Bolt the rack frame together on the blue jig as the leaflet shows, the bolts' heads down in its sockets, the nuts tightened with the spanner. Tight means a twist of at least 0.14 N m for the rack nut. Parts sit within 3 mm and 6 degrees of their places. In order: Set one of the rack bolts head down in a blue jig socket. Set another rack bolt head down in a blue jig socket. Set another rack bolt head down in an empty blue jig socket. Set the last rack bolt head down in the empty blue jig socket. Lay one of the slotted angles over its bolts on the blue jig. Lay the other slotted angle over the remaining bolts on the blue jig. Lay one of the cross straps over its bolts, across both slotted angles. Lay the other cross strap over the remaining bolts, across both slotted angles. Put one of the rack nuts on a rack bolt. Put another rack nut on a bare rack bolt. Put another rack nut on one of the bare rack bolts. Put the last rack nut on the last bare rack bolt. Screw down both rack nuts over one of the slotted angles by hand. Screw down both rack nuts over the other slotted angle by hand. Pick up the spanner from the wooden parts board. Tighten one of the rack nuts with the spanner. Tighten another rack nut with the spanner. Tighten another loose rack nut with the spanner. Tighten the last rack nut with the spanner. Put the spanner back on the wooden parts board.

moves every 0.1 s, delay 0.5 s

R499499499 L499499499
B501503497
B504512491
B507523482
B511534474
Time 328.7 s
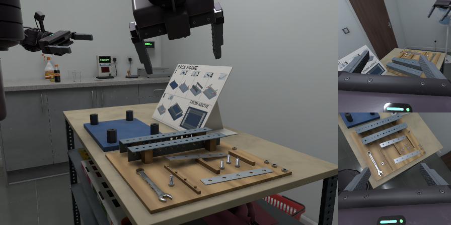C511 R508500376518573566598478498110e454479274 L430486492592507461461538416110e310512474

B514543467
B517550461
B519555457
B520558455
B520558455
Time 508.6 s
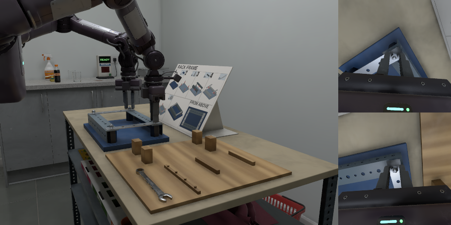C511 R490556498500600500552500415021e469454431 L459556560500600500600500502021e389458561

R499499498500444500500e499501502 L499500499500443500500
R499499498500443501500e499501503 L500499498500444500500e505500497
R499499498500443501500e499502503 L499499498500444500500
R500499499501444500500e499503503 L500498499500443500500e504500499
R500499499501448500497 L499499499500447500497
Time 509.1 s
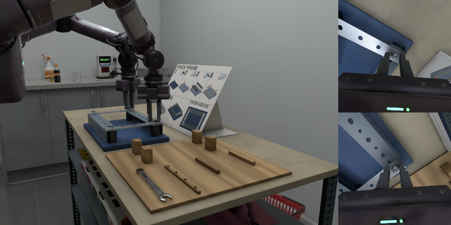C511 R490556498500600500600500506021e469454431 L459556560500600500545500590021e389458560

R499499498500468500496 L499498499500468500500
R499499498500489500500 L498499499500489500496
R499500499
L500499498
R499500498500500500497 L500499498500501500497
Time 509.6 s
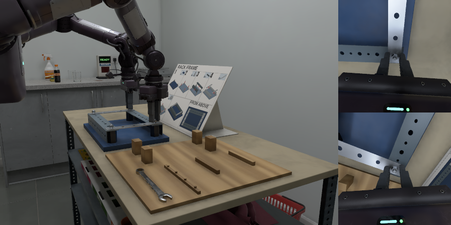C511 R490556498500600500543500590021e468452431 L459555560500600500443500582021e389458561

hold
R499499499500500500497 L499499499500500500497
hold
hold
R499499499500504500500 L499499499501504500500
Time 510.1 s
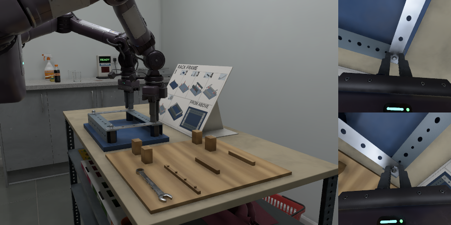C511 R490556498499600500533500594014e467452431 L459555560500600500436500577014e389459561

R499499499500523500500 L499499498501523500500
R499499499501543499496 L499499498500542500496
R499499499501552499509 L499499498500551500509
R499499499501554500500 L499499498500553500500
R499499499501554501500 L499499499500553500500
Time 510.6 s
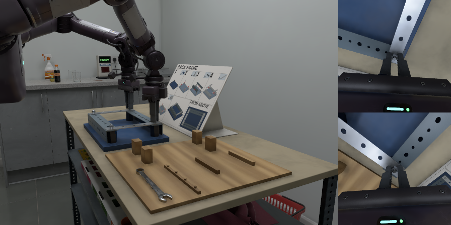C511 R490556498499600499536501593013e467452432 L459555560500600500438500578013e389458561

R499499499501554500500 L499499499500553500500
R499499499500554500500 L499499498500553500500e507493493
R499499499500553500500 L499499498501553500500e506499496
R499499499500553500500e502508501 L499499498500553500500e505502498
R499499498501553500500e500502502 L499499498500552500500e504502499
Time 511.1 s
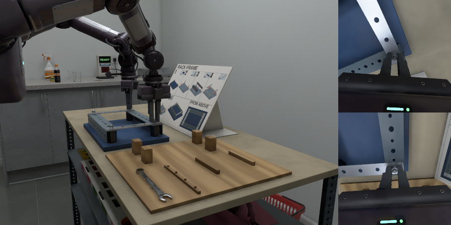C511 R490556498500600500596500526013e472459429 L459555560500600500525500597012e390452558

R499499498501553500500e499501502 L499499498500552500500e504502499
R499499499500553500500e499502503 L499499498500553500500e504503499
R499499499500554500500e498502504 L499499498500553500500e504503500
R499499499500554500500e499501504 L499499498500553500500e504502499
R499499499500553500500e499501503 L499499498500553500500e504503499
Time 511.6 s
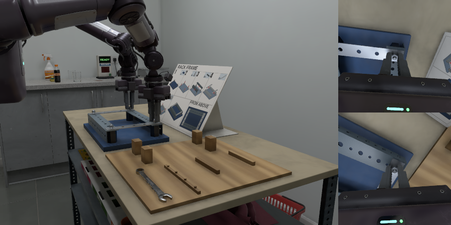C511 R490556498500600500572500430013e474464428 L459556560500600500596500529013e391450556

R499499499500553500500e499501503 L499499498499553500500e504502498
R499499499500553500500e499503502 L499499498499553500500e504502499
R499499499501554500500e499503502 L499499498500553500500e504503500
R499499499501554500500e499501503 L499500498500553500500e504503499
R499499499500553500500e499502503 L499500498499553500500e504503499
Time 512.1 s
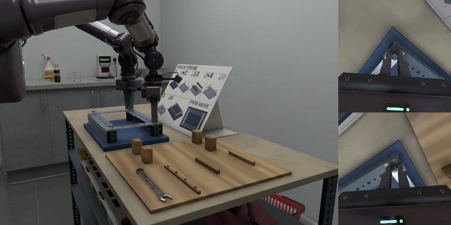C511 R490556498500600500477500403013e474464428 L459556560500600501574501433013e391450556

R499499499500553500500e499502504 L499499498499553500500e504502499
R499499499500554500500e499500503 L499500498500553500500e504502498
R499499499501554500500e499502502 L499500498500553500500e504503499
R499499499501553500500e500502502 L499500498500553500500e504503499
R499499499500553500500 L499500499499553500500e504502499
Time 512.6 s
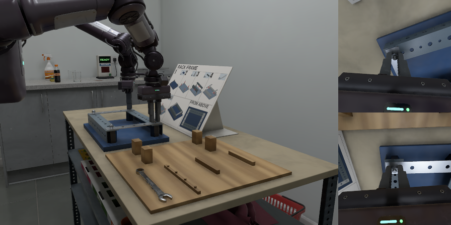C511 R490556498500600499405500469013e473464428 L459556560500600500482500402013e391450556

R499499499500550500500 L499500499499549500500e504503499
R499499499501531500500 L499499499500530500500
R499499499501510500500
hold
L499499498500500500500
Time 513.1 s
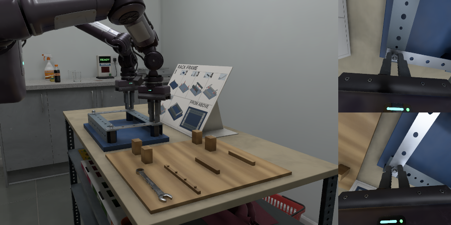C511 R490556498500600499425501566013e474465428 L459556560500600500407500464013e391450556

R499499499500500500510 L499499498500500500510
R499499499500500500508 L499499498500500500508
hold
hold
hold
hold
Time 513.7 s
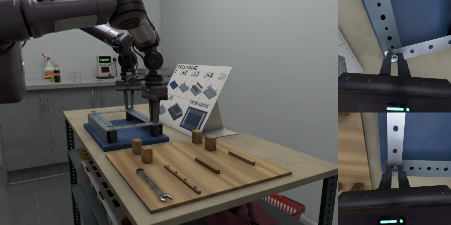C511 R490556498500600499446501584013e474467428 L459556560500600500400500490013e391450556

R500499498501496500500 L500499499500496500500
R500499498501476500500e497494503 L500499499500476500500e503510504
R500500498500454500500 L499499499500454500500
R499500498500445500500 L499500500500445500500
R498499498500444500500e493487506 L499499499500444500500e501515506
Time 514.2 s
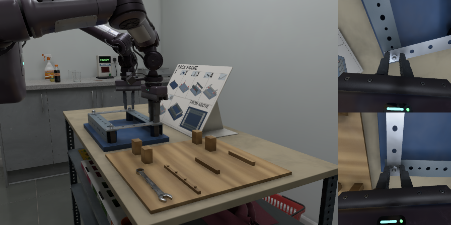C511 R490556498500600499446501584021e474467428 L459556560500600500400500490021e391450556

R499499498500444500500 L499499498501444500500
R500499498500444500500 L499499499501444500500
R499499498500443500500e491487508 L500499498500443500500e504505500
R500499498500444500500 L500499498500443500500e505501498
R500499498500444500500e495495504 L499499499500444500500
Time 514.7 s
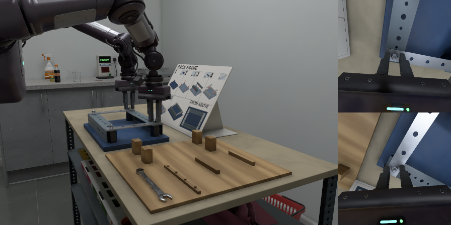C511 R490556498500600500405500530021e472461429 L459556560500600499430500429021e389455559

R499499498501443500500e499501502 L499499499500444500500e504500498
R500500499501444500500e500502502 L499499499500443500500
R500499498500444500500e500503503 L500498498501443500500e504500498
R499499498500444500500e500504503 L499500498500444500500
R499499499500444500500e500504502 L500499498500444500500e504501498
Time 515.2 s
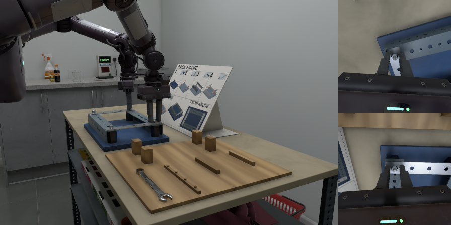C511 R490556498500600499429500429021e469454431 L459556560500600500531500405021e389458561

R499499499500443500500e500503502 L499499499500443500500e505498497
R499500499501443500500e500502502 L499498499501444500500
R499500498501444500500e499501503 L499499499500444500500e504500498
R500499498500444500500e498501503 L499499499500443500500
R500499499500443500500e499502504 L500498498500443500500e505499497
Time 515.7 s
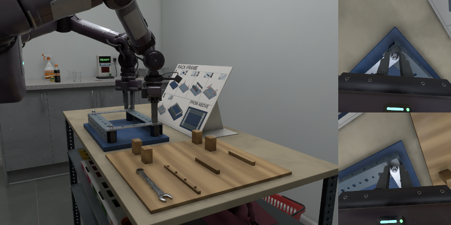C511 R490556498500600500530500405021e469454431 L459556560500600500599500483021e389458561

R499499499500443500500e500503503 L499500498500443500500
R499499498500444500500e500503503 L500499499500444500500e504501498
R500500498500444500500e499502503 L499500499500444500500
R500499498500444500500e499502503 L499498498500444500500e504501498
R499499498500448500497e500504503 L499499498500447500497
